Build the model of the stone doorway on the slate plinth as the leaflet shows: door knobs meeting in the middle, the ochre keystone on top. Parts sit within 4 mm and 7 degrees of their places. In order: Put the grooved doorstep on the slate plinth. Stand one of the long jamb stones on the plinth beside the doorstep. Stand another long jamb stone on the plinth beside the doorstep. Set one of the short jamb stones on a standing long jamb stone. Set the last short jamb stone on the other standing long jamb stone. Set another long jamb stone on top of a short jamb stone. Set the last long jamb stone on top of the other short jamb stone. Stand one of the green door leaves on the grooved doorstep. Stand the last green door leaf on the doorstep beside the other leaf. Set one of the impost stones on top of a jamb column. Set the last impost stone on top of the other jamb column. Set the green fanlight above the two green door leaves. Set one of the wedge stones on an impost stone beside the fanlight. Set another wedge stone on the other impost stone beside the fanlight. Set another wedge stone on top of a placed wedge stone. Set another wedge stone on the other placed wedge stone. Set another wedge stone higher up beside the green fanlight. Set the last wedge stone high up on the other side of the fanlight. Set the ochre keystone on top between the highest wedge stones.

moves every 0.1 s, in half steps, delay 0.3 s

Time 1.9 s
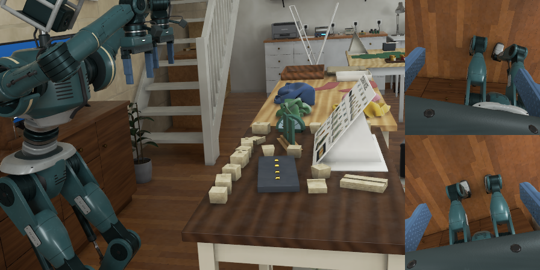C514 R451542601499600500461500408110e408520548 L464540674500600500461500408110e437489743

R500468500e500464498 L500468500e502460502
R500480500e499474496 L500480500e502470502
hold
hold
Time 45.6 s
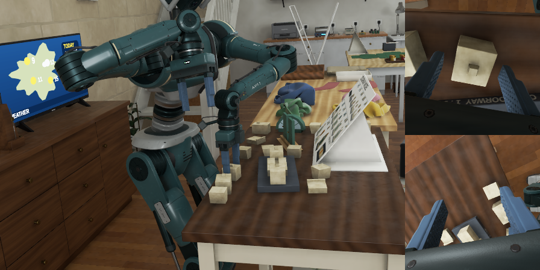C514 R494555543506597475415518549065e422525535 L516618599502600501545498589068e567541648

L500500500
L500500500500500500467
hold
L500502500
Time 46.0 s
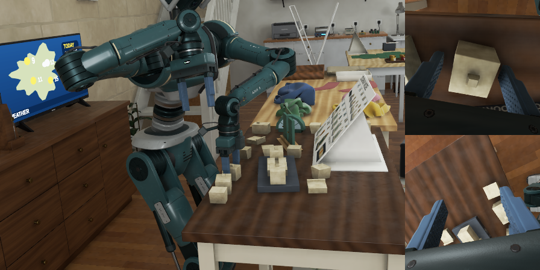C514 R494555543506597475415518549065e422525535 L516622599502600501545498589068e567543648

hold
hold
hold
hold
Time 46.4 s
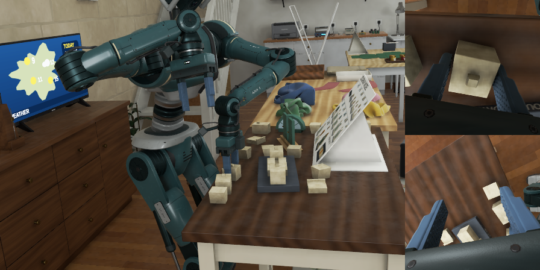C514 R494556543506597475415518549065e422525535 L516622599502600501545498589045e567543648

hold
L500482500500496500500
L502464499501492502500
L508450494500482503500
L514448492498470501500
L517454490500462500500
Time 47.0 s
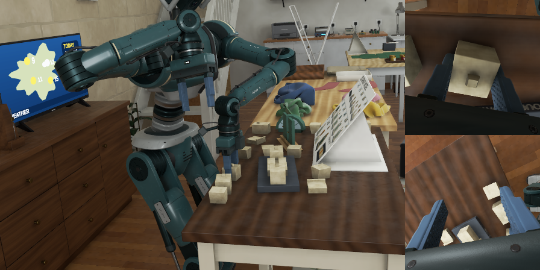C514 R494556543506597475415518549065e422525535 L516621599502600501544498590044e567542648

L514464489500462500500
L514470489500462500500
L516472488500462500500
L517472490500462500500e503484500
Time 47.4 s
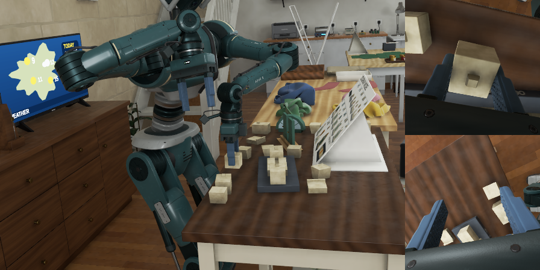C514 R494555543506597475415518549065e422525535 L518611598501600500526499596044e569538649

L517472490500462500500e503484500
L518474487500462500500e504486502
L519478486500462500500e505488504
L520480487500462500500
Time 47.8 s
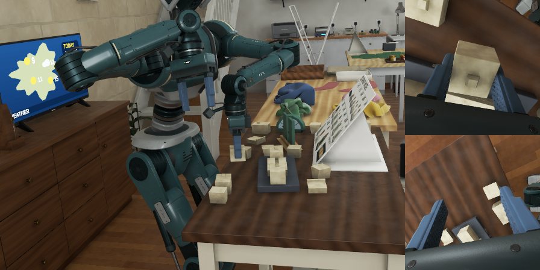C514 R494555543506597475415518549065e422525535 L522605595501600501499499600044e570535650

L520482487500462500500
L521484485500460500500
L523488483500462500500
L525490484500462500500
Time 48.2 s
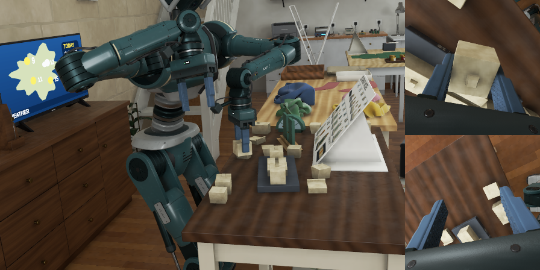C514 R494556543506597475415518549065e422525535 L526600593501600500471500596044e571533651

L527494483500462500500
L529498481500462500500
L529500481500462500500
L529500481500462500500
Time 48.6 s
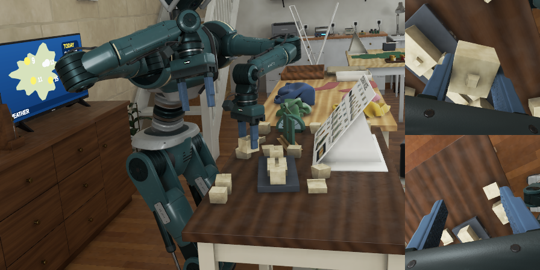C514 R494555543506597475415518549065e422525535 L530597589501600501445500584044e572532651

L527500480500462500500
L527500480500462500500e495494494
L529500481499462498500
L529498481499462498500
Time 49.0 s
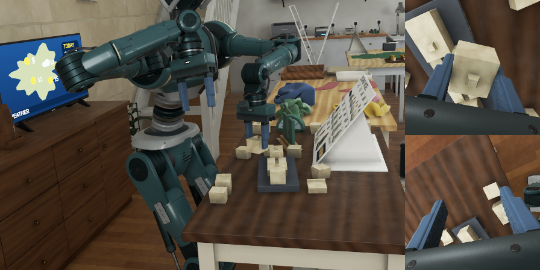C514 R494556543506597475415518549065e422525535 L536597586501600501424500565044e572533651

L529498481500462500500
L529500481500462500500
L527500483500466500500
L519500486500472500500
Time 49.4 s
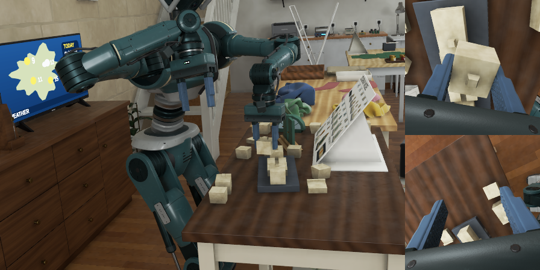C514 R494555543506597475415518549065e422526535 L542597581502600501409501542044e571532650

L513500490500480500500
L506500495
hold
hold
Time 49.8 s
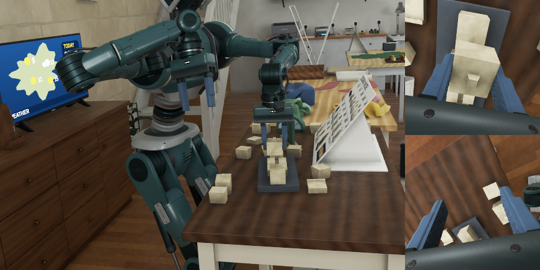C514 R494555543506597475415518549065e422525535 L548597578501600501402501518044e569533649

L498512501
L500524500
L500534500
L500532500
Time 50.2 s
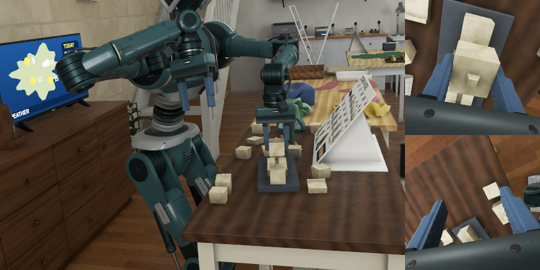C514 R494555543506597475415518549065e422525535 L548597577501600501401501514044e569533648

L500528500
L500520500
L500514500
L500510500
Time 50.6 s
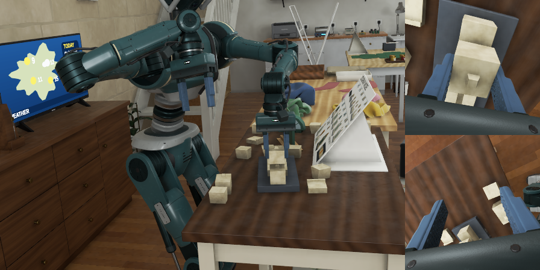C514 R494556543506597475415518549065e422525535 L548604577501600501401501514044e569537648

L500506500
hold
hold
L500502500500500500522
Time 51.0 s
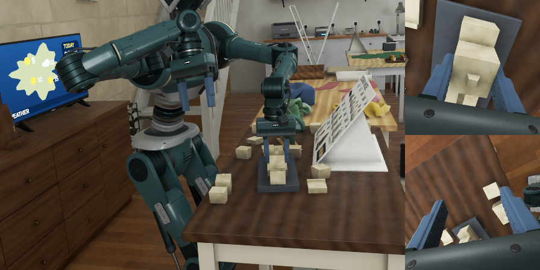C514 R494555543506597475415518549065e422525535 L548607577501600501401501514044e568539648

hold
hold
hold
hold
hold
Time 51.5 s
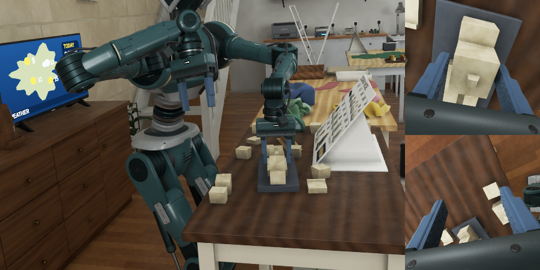C514 R494556543506597475415518549065e422525535 L548607577501600501401501514061e568539648

L500490500e499486496
L500472500
L501444504
L504416509
L517414530497500500503
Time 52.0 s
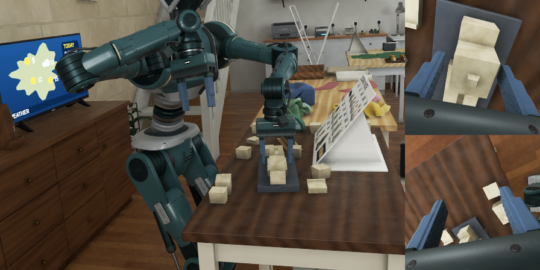C514 R494555543506597475415518549065e422525535 L548606577501600501401501514066e568538648

L535442564496502501500
L549468590494502502500e572478594
L555482598494502502500e566484606
L555486601496502501500e557488610
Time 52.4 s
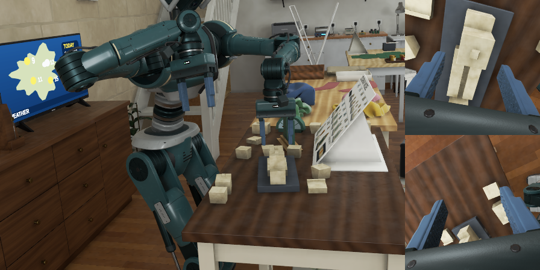C514 R494556543506597475415518549065e422525535 L549592580502600500401501514066e572530651

L555486601497502502500e547496614
L557486600497502502500e537492617
L557488600496502501500
L554486600496502501500
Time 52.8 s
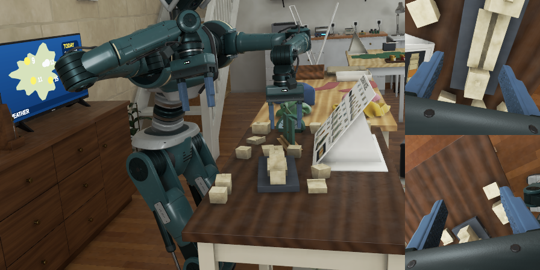C514 R494556543506597475415518549065e422525535 L560586599501600496401501516069e586526673

L554484600494502502500
L554486600494502502500
L554488600497502502500e487496617
L555486598497502502500e477494614
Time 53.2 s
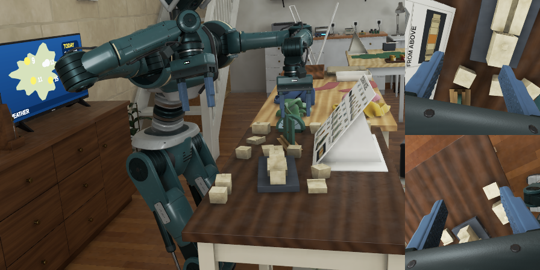C514 R494556543506597475415518549065e422525535 L572583620500600492401501517069e592525698

L557484600496502501500e468494611
L555486601496502501500
L555486598496502501500
L555484598496502501500
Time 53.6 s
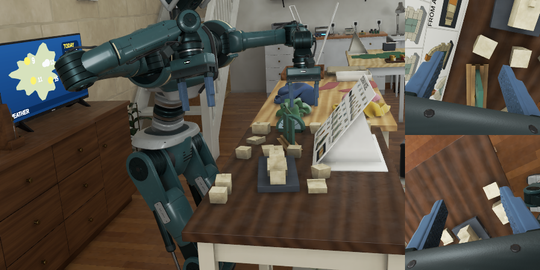C514 R494555543506597475415518549065e422525535 L583580641497599487402500518069e589525723

L554484600496502501500
L554486600496502501500
L554486597496502501500
L555486598496502501500
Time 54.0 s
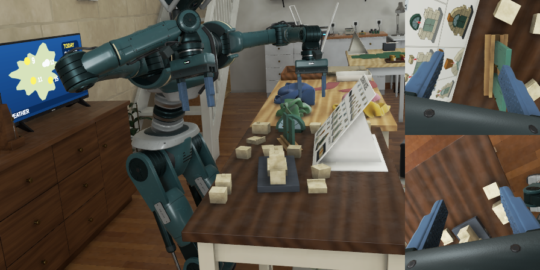C514 R494555543506597475415518549065e422525535 L595577662496599483402500520069e580526745

L555484598496502501500
L559492596496502501500
L565504588
L573524578498500501500e497498502
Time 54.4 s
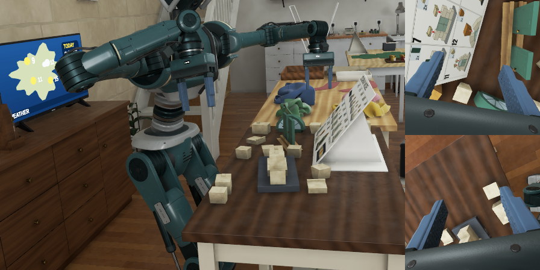C514 R494556543506597475415518549065e422525535 L606573683495598479402499522069e569527758

L581544562498500501500e513500488
L584562543e531506475
L582574524e543510461
L581580515
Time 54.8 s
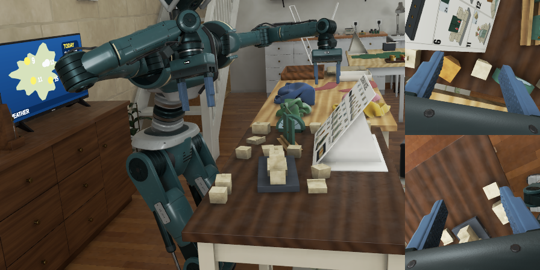C514 R494555543506597475415518549065e422525535 L619574701493597476403499523069e565527762

L581584512
L578582512
L574576510
L568568507
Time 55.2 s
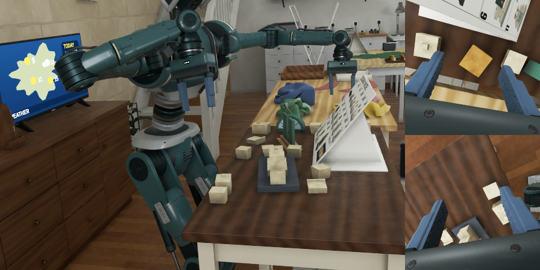C514 R494556543506597475415518549065e422525535 L636588708493597475403498523069e573529755

L554556505
L537540503
hold
L505506496500500500500
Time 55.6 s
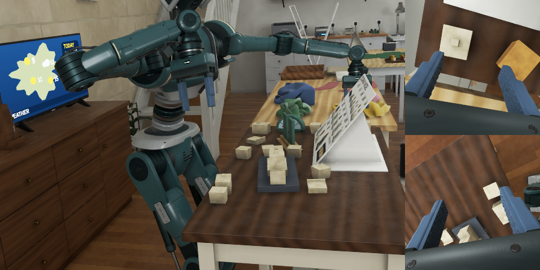C514 R494555543506597475415518549065e422525535 L652604711493597475403498523069e583536739

hold
hold
hold
hold
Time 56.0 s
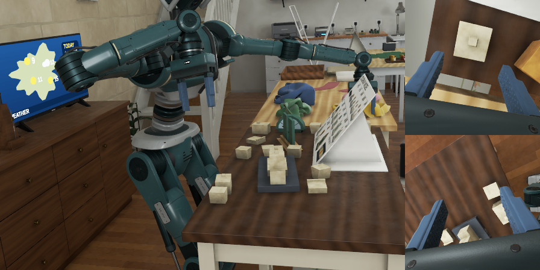C514 R494555543506597475415518549065e422525535 L656609712493597475403499523069e587540729

L500506490
L499516481500500497500
L499526476
L499532478
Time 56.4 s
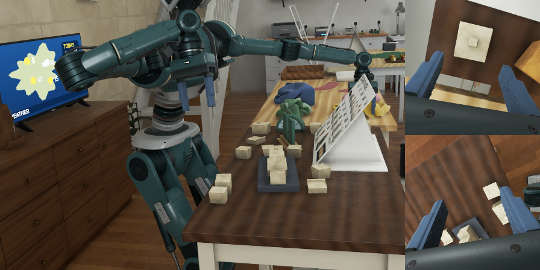C514 R494555543506597475415518549065e422525535 L656609712493597475403499523069e587540729

L499538478
L496538485
L497532490
L498526494
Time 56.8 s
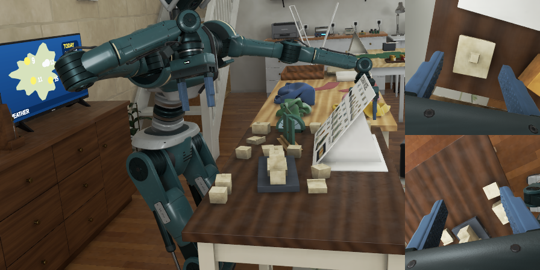C514 R494555543506597475415518549065e422525535 L656615707494597476403500523069e587542727

L500516497
hold
L500500500
L500500500500500500466
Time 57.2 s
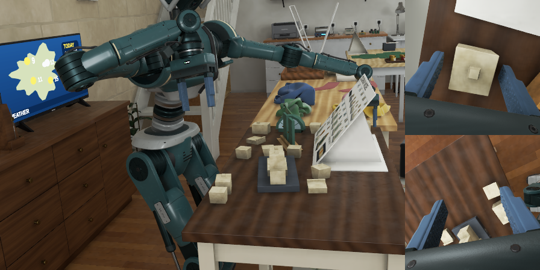C514 R494555543506597475415518549065e422525535 L656621705494597476403500523069e587546724

L500500500
hold
hold
hold
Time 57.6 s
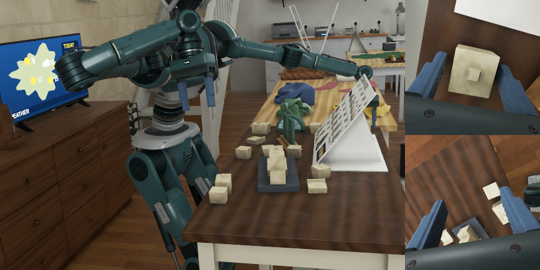C514 R494555543506597475415518549065e422525535 L656622705494597476403500523058e587546723

hold
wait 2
L498482501
L494462502e494468539
L478440507
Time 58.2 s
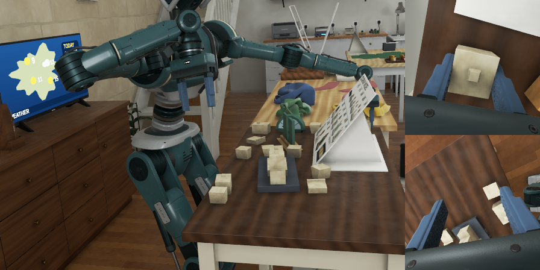C514 R494555543506597475415518549065e422525535 L656622705494597476403500523044e587546723

L460430510
L444422514
L430418517500500500500
L423416520
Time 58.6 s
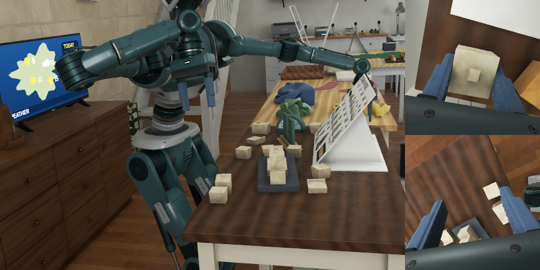C514 R494556543506597475415518549065e422525535 L653613706494597476403500523044e586541731

L421418518
L422420516
L420420512
L414428499
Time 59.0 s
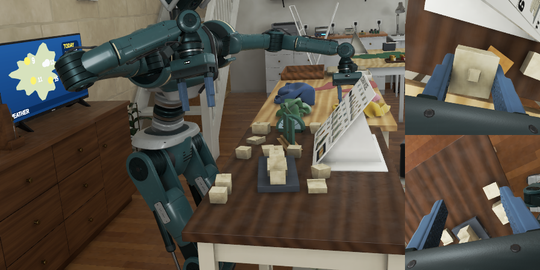C514 R494556543506597475415518549065e422525535 L638597709495597476403501522044e575532752

L412440475498498501500
L416462447
L424484424501498502500
L432500411501498502500
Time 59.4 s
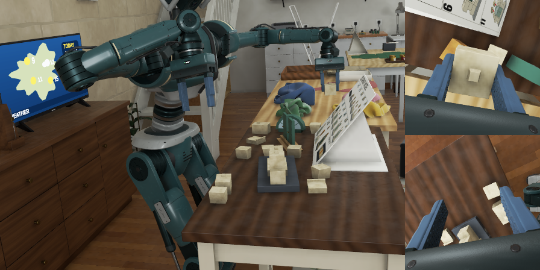C514 R494555543506597475415518549065e422525535 L621582710495597476402500522044e562528764

L438508406498498501500
L440512405498498501500
L441512404498498501500
Re502500499 L440512402498498501500e546498458
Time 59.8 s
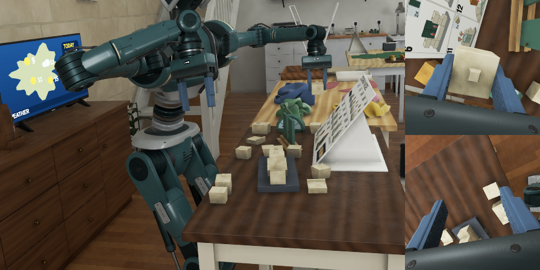C514 R494556543506597475415518549065e422525535 L605579694495597477402500520044e560527766

L440512402498496501500e550496450
L441510404e554498442
L438512406500498500500e556504431
L440512405500498500500e557502423
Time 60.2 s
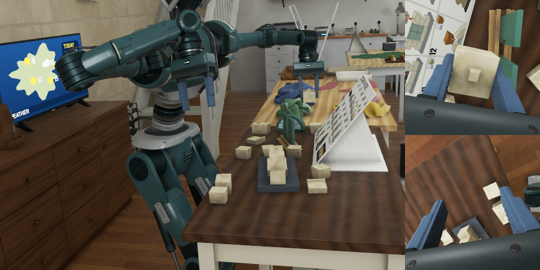C514 R494555543506597475415518549065e422525535 L593582674496597476402500518044e568528760

L440512405498496501500
L441514407
L439518408
L438522409500498500500
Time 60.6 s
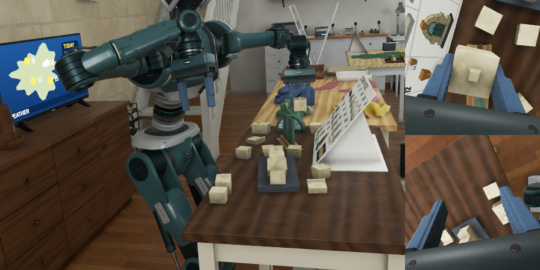C514 R494555543506597475415518549065e422525535 L581584654497597476401500516044e580528745

L437528412
L436534418e518516390
L436538420498498501500
L444534434
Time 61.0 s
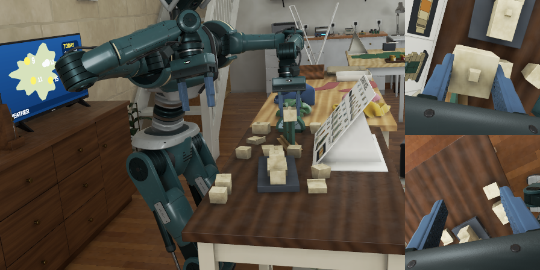C514 R494555543506597475415518549065e422525535 L568588635497597476401501515044e589530723

L460526453
L479514475
L491506492
hold
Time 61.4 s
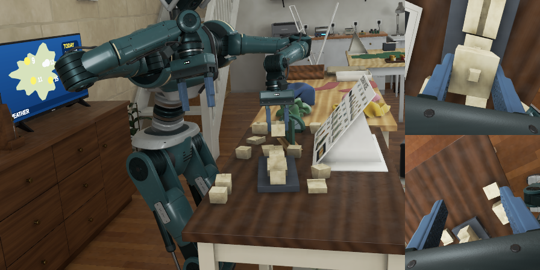C514 R494556543506597475415518549065e422525535 L555596620497597476401501514044e592535701

hold
L503512500
L503524500500502500500
L501532502
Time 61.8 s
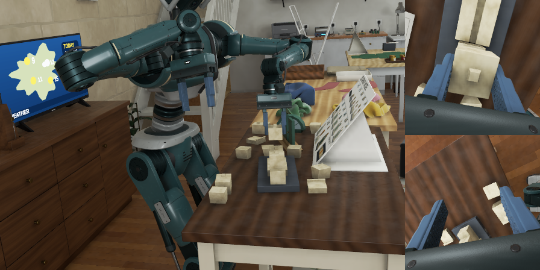C514 R494556543506597475415518549065e422525535 L554597618497597476401501514044e591537697

L501532502
L500528500
L500520500
L500514500
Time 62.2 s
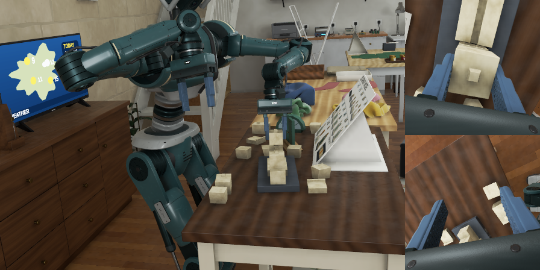C514 R494556543506597475415518549065e422525535 L554603618497597476401501514044e591539697

L500510500
hold
hold
L500502500500500500523
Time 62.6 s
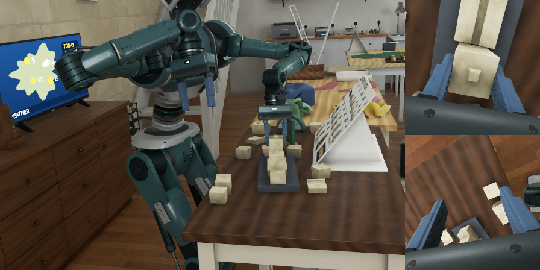C514 R494555543506597475415518549065e422525535 L554607618497597476401501515044e590542697

hold
hold
hold
L500498500
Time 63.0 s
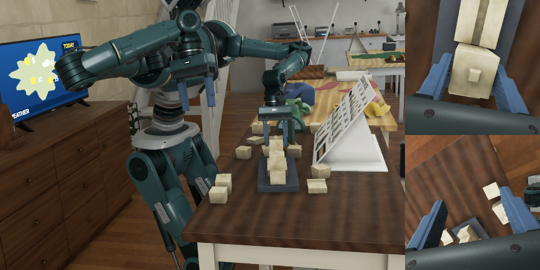C514 R494556543506597475415518549065e422525535 L554607618497597476401501514053e590542697

L501486504
L502470509
L502444513
L495428516502502499500e507454510
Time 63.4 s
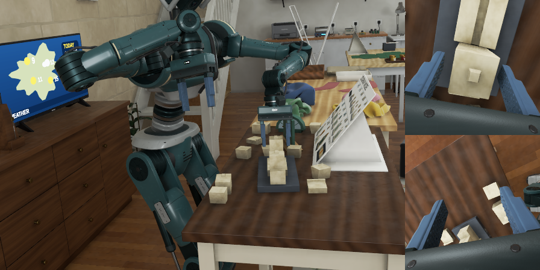C514 R494556543506597475415518549065e422525535 L554607618497597476401501515067e590542697

L468436514506506498500e503454480
L438456506512510499500
L416478497514512499500
L414492494515514496500
